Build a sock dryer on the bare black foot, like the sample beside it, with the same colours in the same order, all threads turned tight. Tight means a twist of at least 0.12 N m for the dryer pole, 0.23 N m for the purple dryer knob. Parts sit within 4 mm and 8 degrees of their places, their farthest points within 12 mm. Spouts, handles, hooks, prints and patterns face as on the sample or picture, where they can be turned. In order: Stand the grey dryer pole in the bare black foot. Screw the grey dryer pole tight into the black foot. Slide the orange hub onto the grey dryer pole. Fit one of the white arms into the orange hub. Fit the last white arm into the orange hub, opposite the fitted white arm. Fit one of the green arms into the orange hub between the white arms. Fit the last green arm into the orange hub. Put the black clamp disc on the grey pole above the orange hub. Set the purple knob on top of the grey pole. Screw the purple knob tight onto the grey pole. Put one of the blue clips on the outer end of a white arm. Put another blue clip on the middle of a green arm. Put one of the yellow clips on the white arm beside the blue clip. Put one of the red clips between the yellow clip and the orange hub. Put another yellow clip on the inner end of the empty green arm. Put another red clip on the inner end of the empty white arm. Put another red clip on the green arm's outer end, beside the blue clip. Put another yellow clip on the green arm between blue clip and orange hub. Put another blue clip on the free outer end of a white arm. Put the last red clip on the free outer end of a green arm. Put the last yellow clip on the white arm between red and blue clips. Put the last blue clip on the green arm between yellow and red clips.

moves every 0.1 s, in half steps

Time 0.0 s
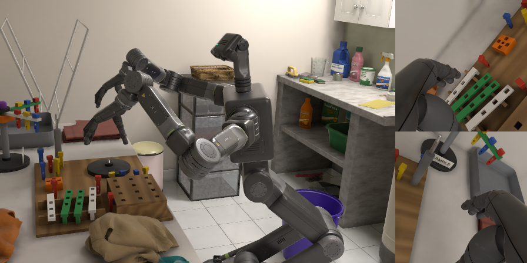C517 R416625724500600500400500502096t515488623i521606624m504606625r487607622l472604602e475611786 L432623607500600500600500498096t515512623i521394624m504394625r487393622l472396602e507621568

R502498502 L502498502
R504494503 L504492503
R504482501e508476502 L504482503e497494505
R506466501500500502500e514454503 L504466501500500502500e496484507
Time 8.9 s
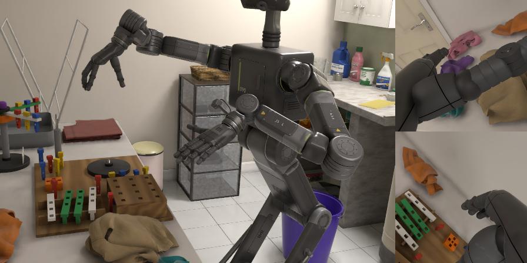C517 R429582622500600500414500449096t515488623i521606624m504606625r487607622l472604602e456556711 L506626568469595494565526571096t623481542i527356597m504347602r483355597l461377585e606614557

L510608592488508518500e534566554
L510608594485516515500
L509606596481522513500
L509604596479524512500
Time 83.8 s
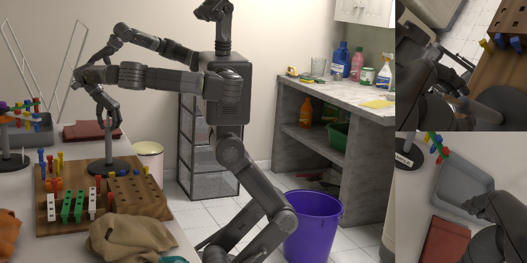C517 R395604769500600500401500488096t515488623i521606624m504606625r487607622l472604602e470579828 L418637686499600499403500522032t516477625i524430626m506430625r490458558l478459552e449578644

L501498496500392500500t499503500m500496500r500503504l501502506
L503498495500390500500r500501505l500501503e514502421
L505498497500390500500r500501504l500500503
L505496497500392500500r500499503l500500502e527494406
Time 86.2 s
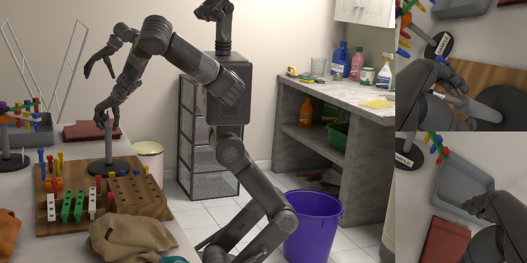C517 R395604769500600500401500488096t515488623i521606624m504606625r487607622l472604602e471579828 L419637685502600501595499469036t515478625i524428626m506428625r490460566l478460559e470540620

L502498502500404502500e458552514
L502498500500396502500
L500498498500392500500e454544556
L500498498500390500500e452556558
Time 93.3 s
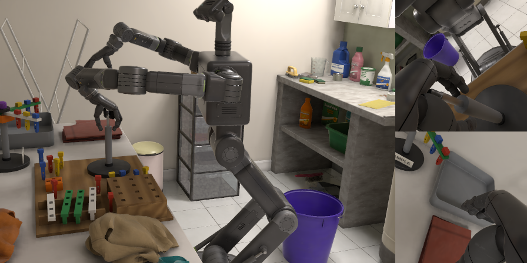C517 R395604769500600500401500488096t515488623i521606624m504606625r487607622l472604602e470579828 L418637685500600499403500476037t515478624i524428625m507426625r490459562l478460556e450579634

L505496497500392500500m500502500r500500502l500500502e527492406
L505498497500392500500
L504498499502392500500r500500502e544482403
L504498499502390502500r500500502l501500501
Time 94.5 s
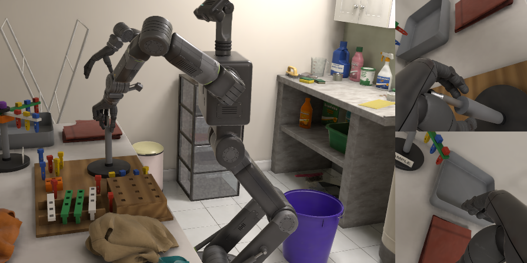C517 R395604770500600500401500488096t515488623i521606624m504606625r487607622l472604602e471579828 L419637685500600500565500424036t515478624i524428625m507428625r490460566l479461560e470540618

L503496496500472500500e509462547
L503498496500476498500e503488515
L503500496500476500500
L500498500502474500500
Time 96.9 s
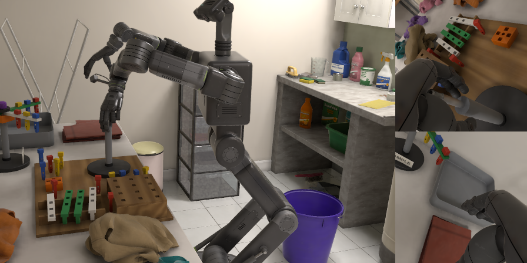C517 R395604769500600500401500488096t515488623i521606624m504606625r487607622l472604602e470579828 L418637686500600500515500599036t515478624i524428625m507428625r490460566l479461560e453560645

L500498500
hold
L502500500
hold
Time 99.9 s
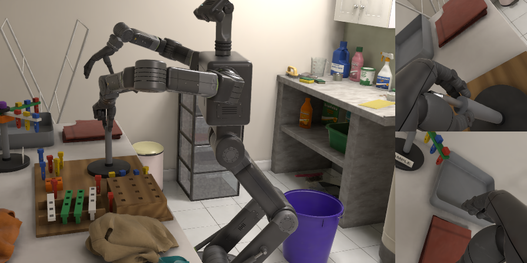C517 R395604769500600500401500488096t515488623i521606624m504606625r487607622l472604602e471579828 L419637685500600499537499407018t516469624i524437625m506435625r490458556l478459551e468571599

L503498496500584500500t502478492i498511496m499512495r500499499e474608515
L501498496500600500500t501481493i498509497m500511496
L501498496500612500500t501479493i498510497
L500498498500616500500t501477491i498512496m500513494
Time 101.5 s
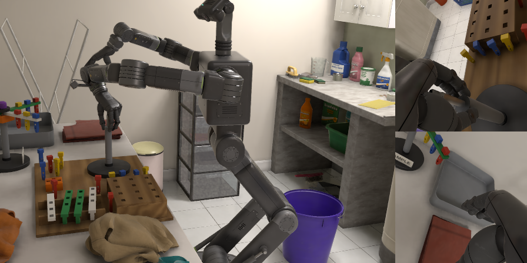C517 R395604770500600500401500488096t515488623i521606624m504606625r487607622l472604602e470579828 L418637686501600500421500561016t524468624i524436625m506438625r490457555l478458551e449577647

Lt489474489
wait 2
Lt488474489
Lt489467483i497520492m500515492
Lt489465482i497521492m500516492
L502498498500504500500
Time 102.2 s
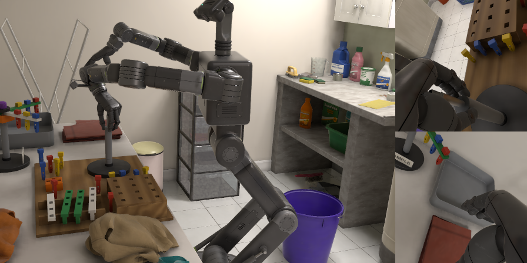C517 R395604769500600500401500488096t515488623i521606624m504606625r487607622l472604602e470579828 L418638686501600500420501560016t523467624i523436625m505438625r490457555l478458551e449577647

L502498498500506500500t489465482
L502498498500500500500
Lt487465482
hold
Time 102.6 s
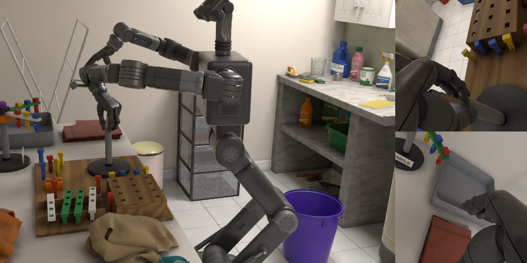C517 R395604769500600500401500488096t515488623i521606624m504606625r487607622l472604602e470579828 L418638686502600500420501560016t522467624i524436625m506438625r490457555l478458551e449577647

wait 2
Lt490466483i497520492
Lt495484494i499510497m500508497
Lt499500500i501500500m500500501
Lt500501500i500499500m500499500
Lt499501500i499499500m500498500
Lt498501500i499498500m500497500
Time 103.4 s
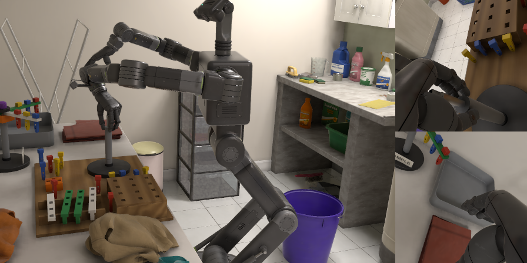C517 R395604769500600500401500488096t515488623i521606624m504606625r487607622l472604602e471579828 L418637686501600500420501560020t524470624i524434626m505436626r490457555l478458551e449577647

Lt498503500i500497500m500497500
Lt495511500i500491499m501491499r500501502l500501501
Lt494516501i500487500m501487500r500502506l501502505
Lt495517500i500484500m501484500r500501504l500501504
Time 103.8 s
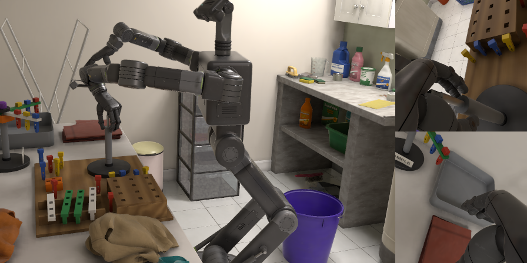C517 R395604769500600500401500488096t515488623i521606624m504606625r487607622l472604602e471579828 L418638686501600500420501560034t520477624i523427625m506429625r490458557l478459551e449577647

Lt497517500i500483500m500483500r500501507l501501506
Lt498513500i500488500m500487500
Li500494500m500492500r500501504l501501504
Lr500500502l500500502
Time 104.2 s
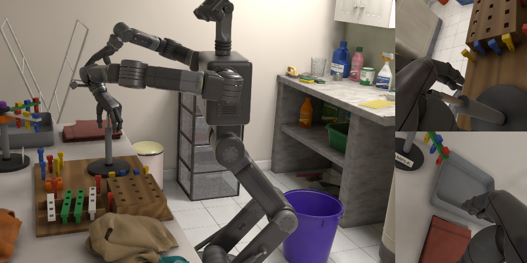C517 R395604769500600500401500488096t515488623i521606624m504606625r487607622l472604602e471579828 L418638686501600500420501560075t516498624i523408625m506409625r490460565l479461559e449577647

hold
hold
hold
L502482498e503480505
Re500500498 L502458498e507456507
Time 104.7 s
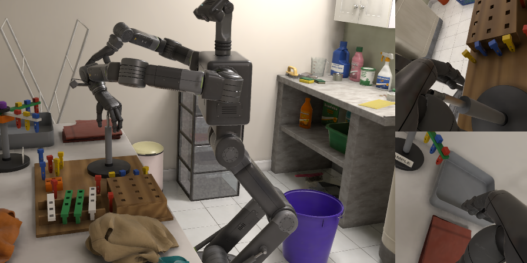C517 R395604769500600500401500488096t515488623i521606624m504606625r487607622l472604602e471579828 L418635686501600500420501560076t515499624i523408625m506408625r490460566l479461560e449576648

L502434498e512436513
L502416498e518420520
L503410496500498500500e525412526
L503406496500494500500e531414529
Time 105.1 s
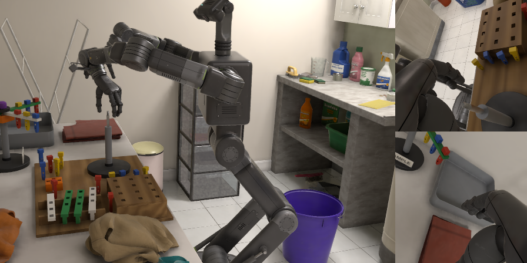C517 R395604769500600500401500488096t515488623i521606624m504606625r487607622l472604602e471579828 L418619686501600500420501560076t515499624i523408625m506408625r490460566l479461560e453560651

L508432491500480500500e522444513
L511468484500460502500e506484481
L515502475498438502500e493522443
L519520469498422502500e494530421
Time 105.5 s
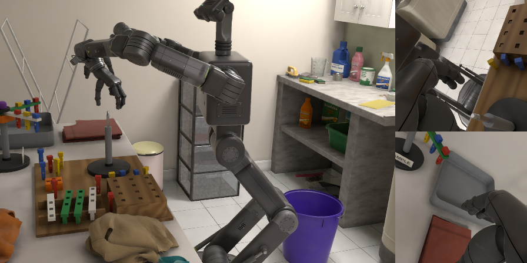C517 R395604770500600500401500488096t515488623i521606624m504606625r487607622l472604602e470579828 L420613683500600500408500538076t515499624i523408625m506408625r490460566l479461560e455554647

L519526465498412502500e502524411
L517522465499410504500e508524402
L515518464499410504500e516532393
L510514463499410504500e527522395
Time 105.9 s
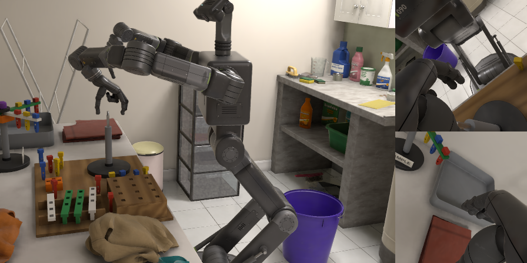C517 R395604769500600500401500488096t515488623i521606624m504606625r487607622l472604602e471579828 L423619676498600498405498469076t515499624i523408625m506408625r490460566l479461560e456560627

L506512462500408502500e535520399
L502508462502408502500e541526398
L496504458502410502500e549528402
L492498458502410502500e556510413
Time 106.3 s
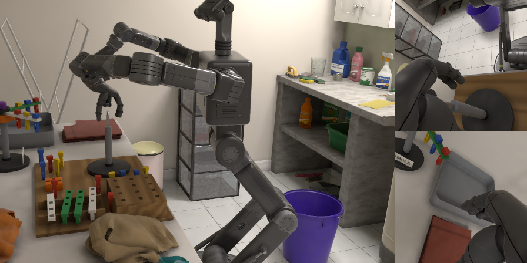C517 R395604769500600500401500488096t515488623i521606624m504606625r487607622l472604602e471579828 L423621669498600497436497423076t515499624i523408625m506408625r490460566l479461560e464564607

L488496457502410502500e560494426
L482496458502410502500e562484437
L476504458502410502500e555488448
L468512459502410502500e549488459
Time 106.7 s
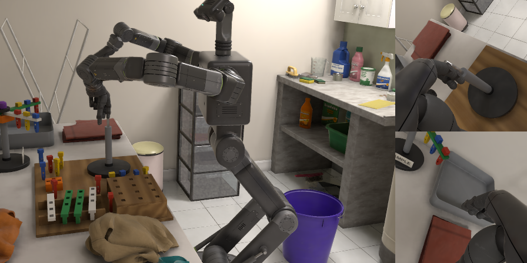C517 R395604769500600500401500488096t515488623i521606624m504606625r487607622l472604602e471579828 L419621660499600497494497400076t515499624i523408625m506408625r490460566l479461560e476562593

L461524459502410502500e540480473
L455530462502410502500e527478487
L448540463502410502500e514492493
L442550464502410502500e497496504
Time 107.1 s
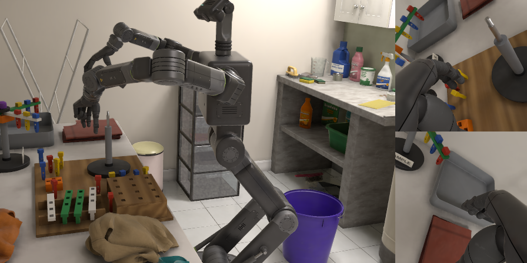C517 R395604769500600500401500488096t515488623i521606624m504606625r487607622l472604602e471579828 L408628652500600497561498421076t515499624i523408625m506408625r490460566l479461560e482559589

L440556465502414502500
L440556472502422502500
L442556474502428502500e457478552
L440558476500430502500e453514541
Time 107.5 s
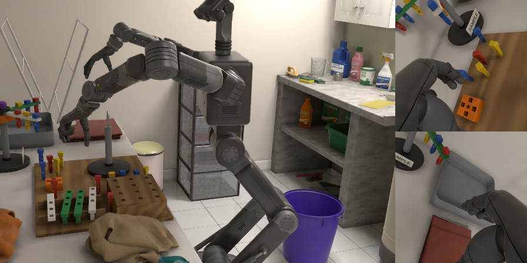C517 R395604769500600500401500488096t515488623i521606624m504606625r487607622l472604602e471579828 L395640646501600499593499464076t515499624i523408625m506408625r490460566l479461560e476555596

L436564473500428502500e449552528
L432566472500424502500e447586522
L427572469500418502500e443608527
L437572471500428502500e450602535
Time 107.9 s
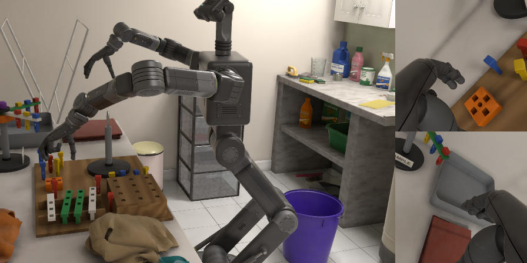C517 R395604769500600500401500488096t515488623i521606624m504606625r487607622l472604602e471579828 L383652641501600500600499509076t515499624i523408625m506408625r490460566l479461560e466570601

L459564481500452502500
L482544490500474502500
hold
L502502498498498500500
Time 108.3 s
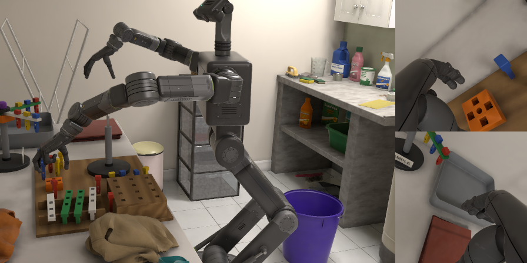C517 R395604769500600500401500488096t515488623i521606624m504606625r487607622l472604602e471579828 L377662639500600501595500532076t515498624i523408625m506408625r490460566l479461560e461580606

hold
hold
L500518500
L500534500500498500500
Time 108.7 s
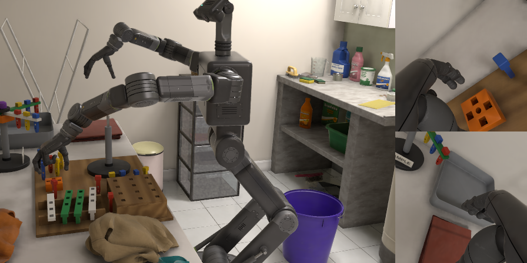C517 R395604769500600500401500488096t515488623i521606624m504606625r487607622l472604602e471579828 L377664639501600500595499532076t515498624i523408625m506408625r490460566l479461560e461581607

L500548500
L500550498500498502500
L502548498
L502538498
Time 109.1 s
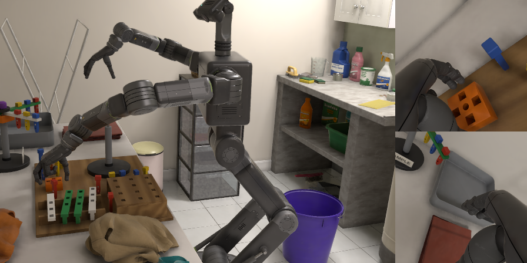C517 R395604769500600500401500488096t515488623i521606624m504606625r487607622l472604602e471579828 L377673639500600500594500533076t515498624i523408625m506408625r490460566l479461560e459587609

L502520498
hold
hold
hold
Lt500495500i500505500m500505500
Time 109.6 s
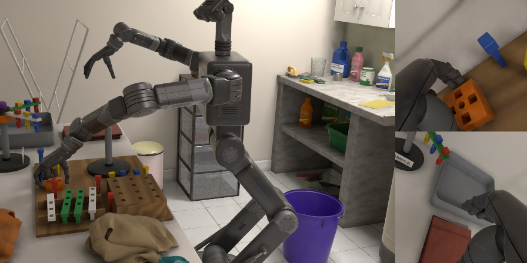C517 R395604769500600500401500488096t515488623i521606624m504606625r487607622l472604602e471579828 L377676639500600500594500533076t515498624i523408625m506408625r490460566l479461560e459589609

hold
Lt499495500i500505500m500505500
Lt499496500i500505500m500505500
Lt500496500i500505500m500505500
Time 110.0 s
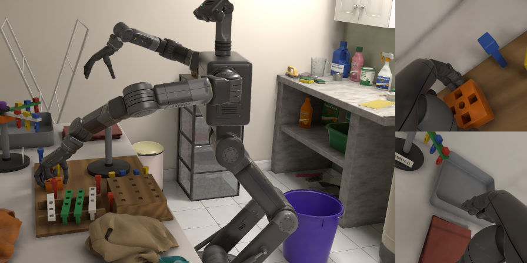C517 R395604769500600500401500488096t515488623i521606624m504606625r487607622l472604602e471579828 L377676639500600500594500533062t515492625i523415625m506415625r490460566l479461560e459589609

Lt500496500i500505500m500505500
Lt500496500i500505500m500505500
Lt500496500i500505500m500505500
Lt500494500i500502500m500503500
Lt501479498i499508499m500508498r500500498l500500498
Lt503466493i499515498m500515496r500500497l501500497
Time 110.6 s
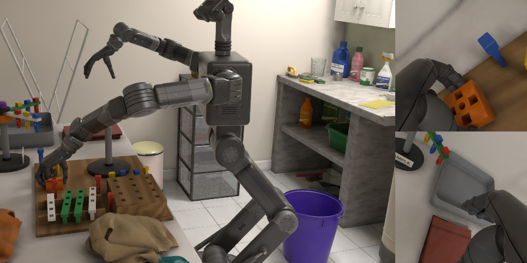C517 R395604769500600500401500488096t515488623i521606624m504606625r487607622l472604602e471579828 L377676639500600500594500533055t515489625i523420626m506420626r490460565l479461559e459589609

Lt503462491i499518497m500518495
L502484500t503462490i499521496m499520494r500500497l501499497e500486502
L502460500r500500497e503470496
L507428507500496500500l500500498e506456491
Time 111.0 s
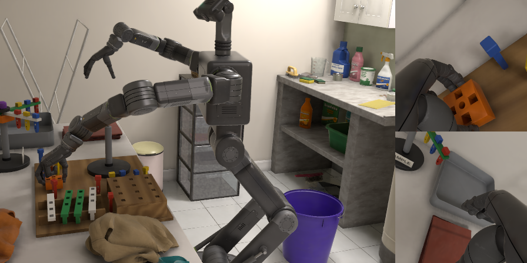C517 R395604769500600500401500488096t515488623i521606624m504606625r487607622l472604602e471579828 L377673639500600500594500533053t515487625i524420625m506420625r491460561l479460555e459586609

L522408521500488500500r500500497l500500498e506444493
L535388540500478500500e506430499
L548384555500470500500r499499497l500499498e504428511
L554386564500466498500e500432522
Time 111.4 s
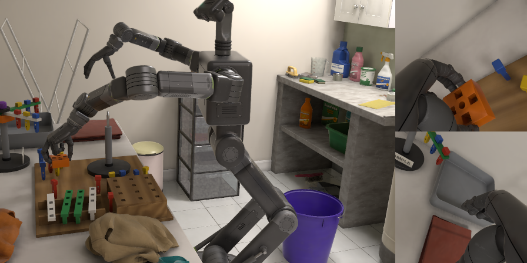C517 R395604769500600500401500488096t515488623i521606624m504606625r487607622l472604602e471579828 L383653646499600500589501545053t515487625i524420625m506420625r490459558l479460553e461574608

L556386566500466498500e498434530
L556384566500470498500r500499499l500499499e499432536
L558384565500474498500e502430539
L558386565500480500500
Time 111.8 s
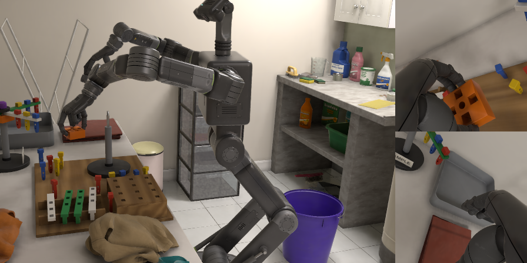C517 R395604769500600500401500488096t515488623i521606624m504606625r487607622l472604602e471579828 L394630659500600500577500563053t515487625i524420625m506420625r490458557l478458552e461560614

L558386567500488500500r500499499l500500499
L565400574500486498500
L577422583500470498500e498446571
L581452584500454500500e491458586
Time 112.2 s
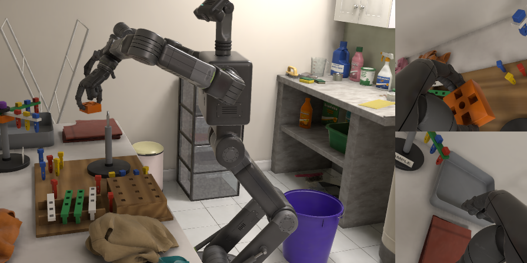C517 R395604769500600500401500488096t515488623i521606624m504606625r487607622l472604602e471579828 L407610674500600500568500573053t515487625i524420625m506420625r490457556l478458551e462548624

L575476574500448500500e488474587
L555504552500458498500
L531528527500476498500
L513534509
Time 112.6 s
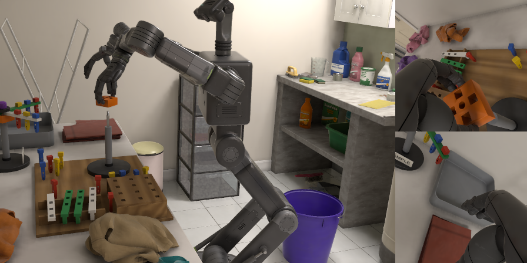C517 R395604770500600500401500488096t515488623i521606624m504606625r487607622l472604602e470579828 L418609685499600500546501589053t515487625i524420625m506420625r490457556l478458551e460546637

L506520499
L502504498
hold
hold
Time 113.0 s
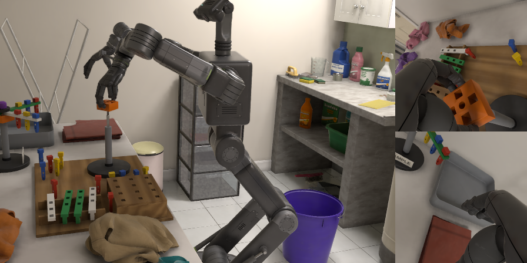C517 R395604769500600500401500488096t515488623i521606624m504606625r487607622l472604602e470579828 L418613686500600500545500589053t515487625i524420625m506420625r490457556l478458551e459547638

L502498498500498500500
L503502496
L503508496
L503510496
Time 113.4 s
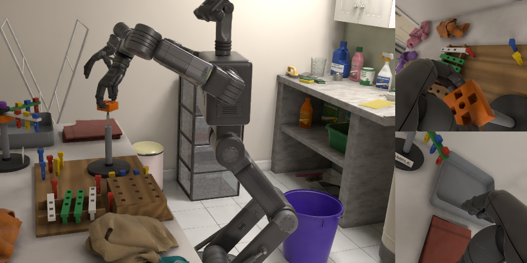C517 R395604769500600500401500488096t515488623i521606624m504606625r487607622l472604602e470579828 L418614686500600500544500590053t515487625i524420625m506420625r490457556l478458551e459548638

L502510498
L502510498
L502510498
L502508498
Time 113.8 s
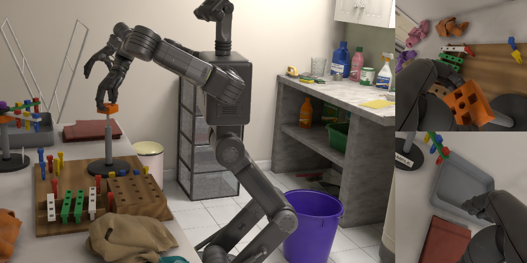C517 R395604769500600500401500488096t515488623i521606624m504606625r487607622l472604602e470579828 L418616686500600500544500590053t515487625i524420625m506420625r490457556l478458551e458549638

L502508498
L502510498
L503510496
L503510496
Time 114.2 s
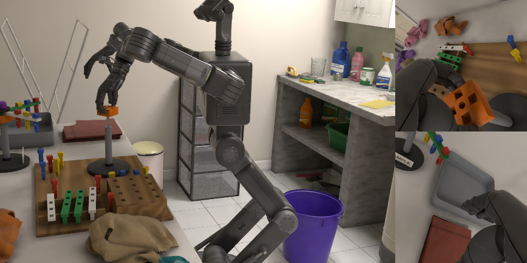C517 R395604769500600500401500488096t515488623i521606624m504606625r487607622l472604602e470579828 L418619686500600500544500590053t515487625i524420625m506420625r490457556l478458551e457550638

L502508498
L502508498
L502510498
L502510498
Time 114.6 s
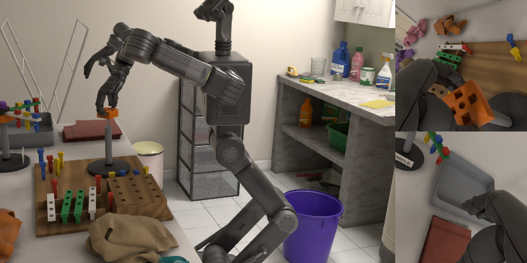C517 R395604769500600500401500488096t515488623i521606624m504606625r487607622l472604602e470579828 L418621685500600500544500590053t515487625i524420625m506420625r490457556l478458551e457552638

L502510500
L502510498
L502510498
L502508498
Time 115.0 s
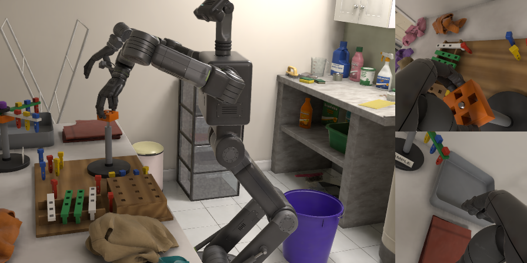C517 R395604769500600500401500488096t515488623i521606624m504606625r487607622l472604602e470579828 L418623685500600500544500590053t515487625i524420625m506420625r490457556l478458551e456553638

L502508500
L502510498
L502510498
L502510498
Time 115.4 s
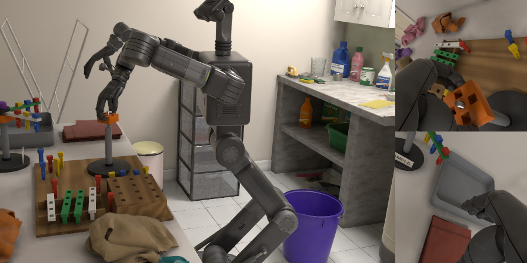C517 R395604769500600500401500488096t515488623i521606624m504606625r487607622l472604602e470579828 L418626685500600500544500590053t515487625i524420625m506420625r490457556l478458551e456554638

L502510500
L502510498
L502510498
L502508498
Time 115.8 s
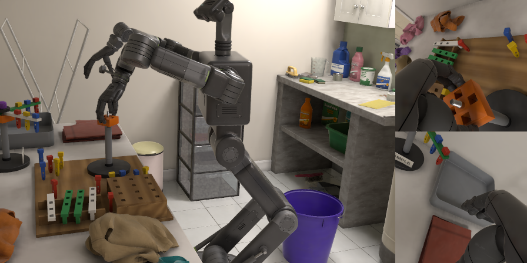C517 R395604769500600500401500488096t515488623i521606624m504606625r487607622l472604602e470579828 L418628685500600500544500590053t515487625i524420625m506420625r490457556l478458551e455556638

L502508500
L502510500e499500506
L502510498
L502506498
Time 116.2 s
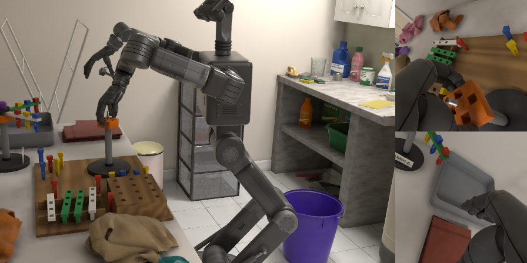C517 R395604769500600500401500488096t515488623i521606624m504606625r487607622l472604602e470579828 L418630685500600500544500590053t515487625i524420625m506420625r490457556l478458551e455556639

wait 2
Lt503474495i498514498m500513497
Lt500494500i500503500m500503500
Lt500501500i500499500m500499500
Lt500501500i500499500m500499500
Lt500501500i500498500m500498500
L502500498t500502500i500498500m500498500
